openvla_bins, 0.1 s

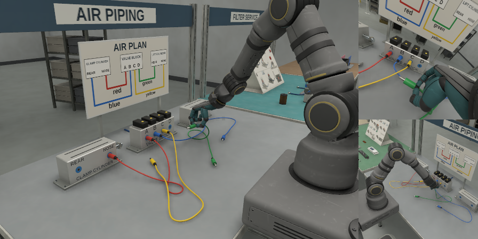R 60 30 988, -25 96 14, -63 -27 72, 0, tips 15 30 90, 16 46 92, 5 38 53. Base. Camera 450, 1 -94 -35

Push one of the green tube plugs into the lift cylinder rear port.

130 125 138 128 146 135 2 128 128 128 129 127 128 128 128 128 128 128 128
